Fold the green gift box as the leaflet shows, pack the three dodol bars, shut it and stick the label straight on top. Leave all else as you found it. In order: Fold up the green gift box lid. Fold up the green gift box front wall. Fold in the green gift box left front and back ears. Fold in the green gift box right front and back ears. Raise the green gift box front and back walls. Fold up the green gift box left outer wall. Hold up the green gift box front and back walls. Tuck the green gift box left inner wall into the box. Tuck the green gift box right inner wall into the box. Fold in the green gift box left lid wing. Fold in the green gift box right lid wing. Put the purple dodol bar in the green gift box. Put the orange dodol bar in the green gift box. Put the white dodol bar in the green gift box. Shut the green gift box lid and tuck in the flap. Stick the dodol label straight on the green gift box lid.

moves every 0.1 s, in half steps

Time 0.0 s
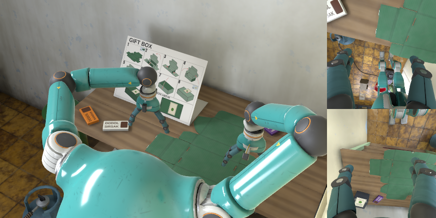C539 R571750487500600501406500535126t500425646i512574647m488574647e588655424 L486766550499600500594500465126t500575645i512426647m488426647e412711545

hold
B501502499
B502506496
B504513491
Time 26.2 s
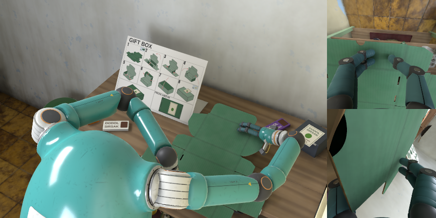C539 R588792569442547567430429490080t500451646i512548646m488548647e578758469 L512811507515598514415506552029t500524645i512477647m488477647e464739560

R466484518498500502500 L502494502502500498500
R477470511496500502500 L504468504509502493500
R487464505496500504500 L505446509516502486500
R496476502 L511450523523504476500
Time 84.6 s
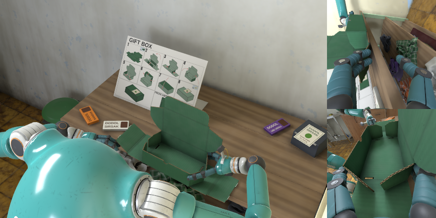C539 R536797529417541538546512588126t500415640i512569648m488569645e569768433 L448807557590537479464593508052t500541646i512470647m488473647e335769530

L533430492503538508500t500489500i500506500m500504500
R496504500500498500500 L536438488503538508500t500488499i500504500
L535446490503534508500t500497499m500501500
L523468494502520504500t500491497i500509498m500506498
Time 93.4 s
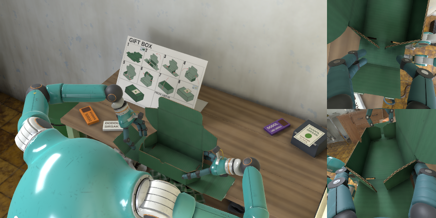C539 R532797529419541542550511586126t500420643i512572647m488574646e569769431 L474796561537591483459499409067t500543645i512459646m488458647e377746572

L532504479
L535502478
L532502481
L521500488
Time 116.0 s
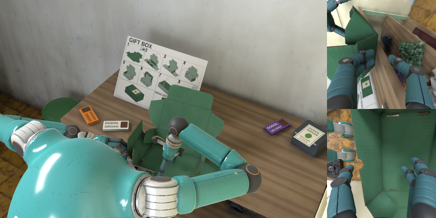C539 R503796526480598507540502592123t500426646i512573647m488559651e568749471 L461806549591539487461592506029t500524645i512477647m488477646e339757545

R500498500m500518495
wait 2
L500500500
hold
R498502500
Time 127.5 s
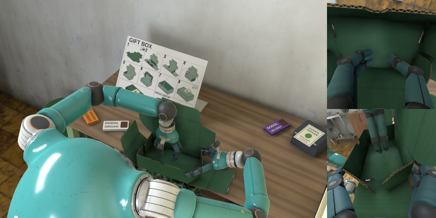C539 R531796533414540532539512591126t500412637i512579642m488571647e570766441 L504797544501600503408500540032t500524646i512472648m488477646e434740568

Rt500505503i500499501 L497436492i500505498
Ri500498501 L497438492
Rt500506504i500498501m500492503 L491438493498500498500i500503499
R496504500498502500500i500498501m500491503 L462444500495500491500
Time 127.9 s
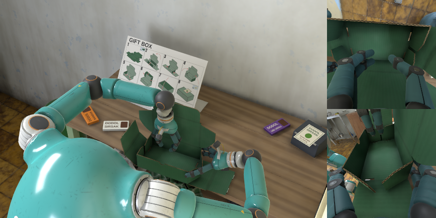C539 R532796533414540532539512591126t500413638i512578643m488571648e570765441 L502783542503600503408502540030t500524646i512476646m488477646e433733569

R492504499498506500500t500507504i500497501m500490503 L431450508490502483500
R490504497498506500500t500508505i500496503m500489503 L414454517486504478500e377490539
R490502497500506500500t500512506i500493504m500486502e504498486 L413454522487504476500
R490502499500506500500t500512506i500493504m500485502e503496488 L416456529487504474500
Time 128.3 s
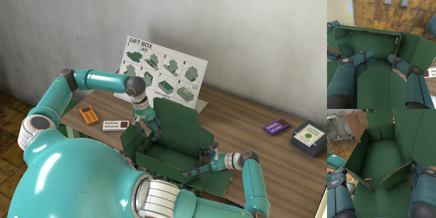C539 R530796533416541535543512589126t500416640i512573646m488569648e571765438 L484772546520598493411521541030t500524646i512477646m488477646e409730577

R490502499498506502500t500512506i500494503 L420460535485504474500
R490502499498506502500t500512506 L418470545483506472500
R490502499500506500500m500484503 L420480553481506468500
R490502499500506500500i500497501m500484503 L419504555482506466500
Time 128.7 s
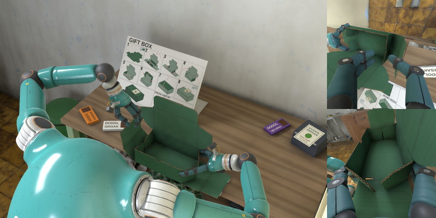C539 R528796533417540539547512588126t500417641i512569648m488570646e571765436 L467767556541589479421546540030t500524646i512477646m488477646e375730574

R490502499500506500500 L422526554482506466500
R490502499500506500500 L426546552483504468500
R492502499500506500500i500496501m500485503 L432562547483504470500
R494502499 L450578537483506470500e444524458
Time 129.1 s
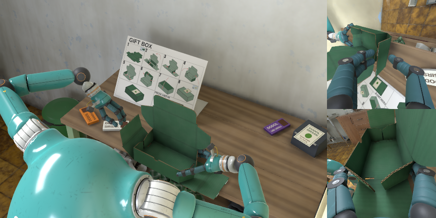C539 R526796532419540542550512586126t500416641i512568648m488569646e571765433 L452777566560572466436569534030t500524646i512477646m488477646e349732561

R498502500 L469588527485506470500e469550470
L491584511487504474500
L506570501490504479500
L513550495494502485500
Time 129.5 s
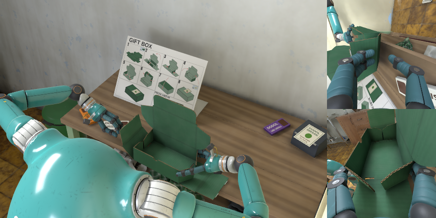C539 R526796532419540542551512585126t500416641i512568648m488569646e571765433 L451793568571556458452583528030t500524646i512477646m488477646e346745556

L513536495495502491500
L508520497
L502508498498500498500
hold
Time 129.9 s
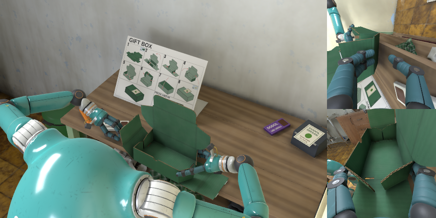C539 R526796532419540542550512586126t500416641i512568648m488569646e571765433 L453796567573553456455585527030t500524646i512477646m488477646e347751556

L500500500
hold
hold
R498504502t500509504i500498501m500490502 L514504502500504500500
Rt500503501i500499500m500497501 L528508503500508500500
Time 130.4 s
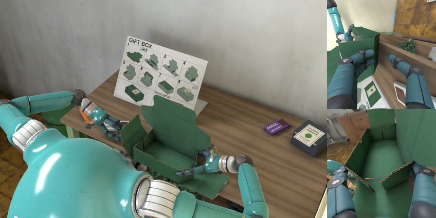C539 R526797532419540542551512586126t500416641i512568648m488569646e571766433 L454796567573553456455585527030t500524646i512477646m488477646e348753556

R498504502t500499500i500501500m500501500 L532508504500508502500
Rt500498499i500502500m500502500 L530506501500506502500
R498502502t500497498i500504499m500503500 L523498496
R498502502t500497497i500504498m500504500 L515490494
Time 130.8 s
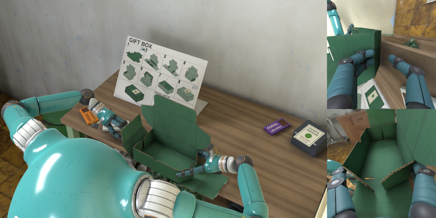C539 R526797533419540542550512585126t500412639i512571648m488572646e571766433 L460797567570553452456585529030t500524646i512477646m488477646e355756559

R498500502t500500499i500509496m500509497 L506492497
Rt500503501i500510495m500507497 L502496498
Rt500506503i500509494
Rt500507504i500506496
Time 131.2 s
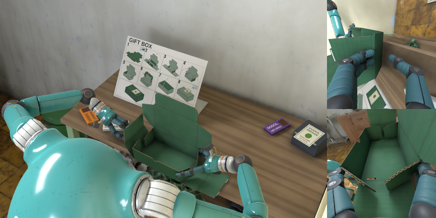C539 R526797533419540542550512586126t500412638i512581643m488580643e570766433 L461796567570553452456585529030t500524646i512477646m488477646e355755559

Rt500507504i500503498
Ri500499501
Rt500503502i500499500m500498501
hold
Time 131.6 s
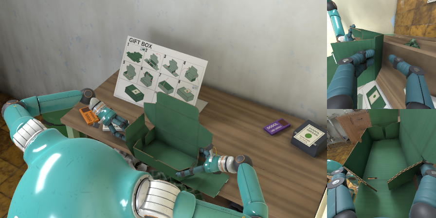C539 R526797533419540542550512586126t500416640i512584641m488583642e570766433 L461796567570553452456585529030t500524646i512477646m488477646e355756559

hold
R500502500t500502501 L506496497
L515492492
L521488488
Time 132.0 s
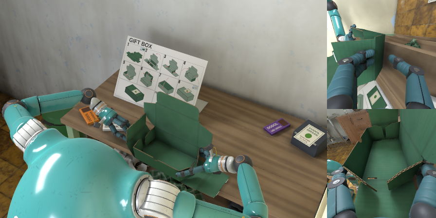C539 R526797533419540542550512586126t500415640i512583641m488582642e570766434 L462795566570553452456585529030t500524646i512477646m488477646e356756560

L524486485
L524486485e511494509
L526488485e513494511
L526490485
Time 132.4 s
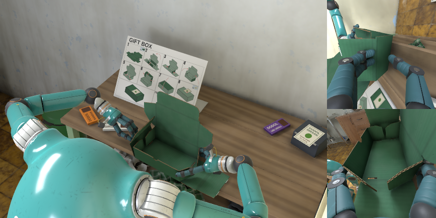C539 R526797533419540542550512586126t500415640i512583641m488583642e570766433 L468792563570553452455585529030t500524646i512478646m488477646e358755562

L526492483500502498500
L528490483i500499501
L530490483500500500500
L524490485502500504500
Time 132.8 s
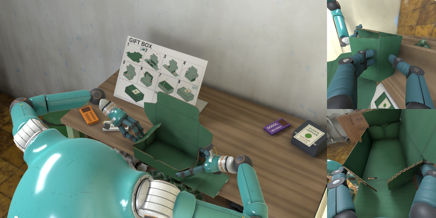C539 R526797533419540542550512586126t500415640i512583641m488582642e571766433 L474790559570553452456585530030t500524646i512477647m488477646e362756564

L517492490505500507500
L513496491509498511500
L511500491510498515500
L507500495507500511500
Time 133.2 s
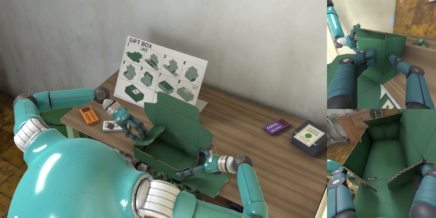C539 R526797533419540542550512586126t500415640i512583641m488583642e571766433 L476789557566561456449579534030t500525646i512477647m488477646e365752567

Lt500499499
hold
L502502498
L502502500500500502500
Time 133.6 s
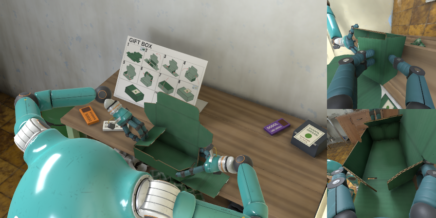C539 R526797533419540542550512586126t500415640i512583641m488582642e571766433 L477789557565563456448578535030t500524645i512477647m488477646e366752567

hold
hold
hold
L506502497509500513500
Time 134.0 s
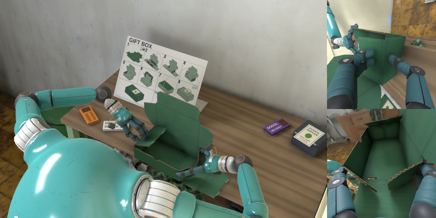C539 R526797533419540542550512586126t500416640i512583641m488582642e571766433 L477789557564563456448578535030t500524645i512477647m488477646e367752567

L511504493517500526500t500499500
L513506491521500530500
L513512493521500530500
L509522495515500524500
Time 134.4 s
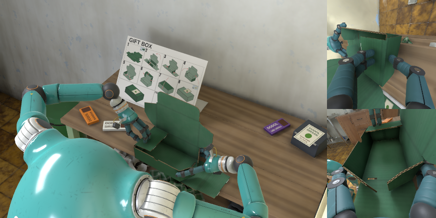C539 R526797533419540542551512585126t500416640i512583640m488583642e571766433 L478791556549580466434560545030t500524645i512476647m488477646e375746572

L507528495510500515500i500501500
L505522494t500499501m500500501
L502514496
hold
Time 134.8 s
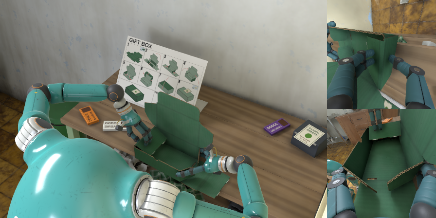C539 R526797533419540542551512585126t500416640i512583640m488583642e571766433 L479794556544585471430553548030t500524646i512476647m488476647e379745573

Li500501499
Lm500501500
Rt500503502i500498502m500494503
Rt500506503i500495503m500491504 L506508497500502502500i500502500m500502500
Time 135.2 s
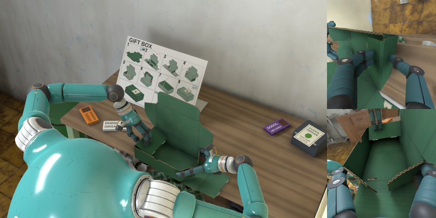C539 R526797533419540542551512585126t500416640i512583641m488582642e571766433 L479794556544585471430553548031t500524646i512476646m488476647e379745573

Rt500509504i500492504m500488505 L508510497
R500502502t500509504 L508514499498502498500t500499500
L506518499496502496500m500502499
Ri500497501m500490504 L504516498494500495500i500502500
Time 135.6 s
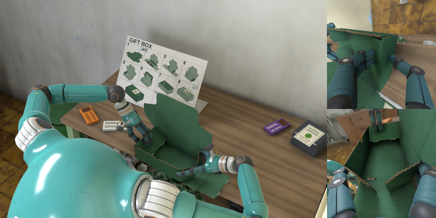C539 R526797533419540543551512585126t500419641i512578643m488579643e571766433 L479795556544584469431554548031t500525646i512477646m488477647e379746573

R498502502 L502514498m500502499e494504497
L502512496498500498500
R498502502m500490504 Lt500498500
Rt500508504i500496502m500489505
Rt500507504i500498502m500490505
